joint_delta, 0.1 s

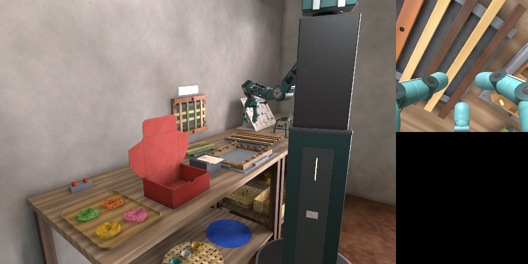R joints -57 33 70 -37 -87 -115, 406 389 164, 0 -1 -100, -98 19 0, 36, tips 0 -27 152, 22 13 153, -22 13 153. Torso joints 802. Base. Camera -1279 55 492, 89 39 -23, 39 -92 -3

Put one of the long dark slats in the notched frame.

R492585342494562549501i501500499m499500499 B500500500
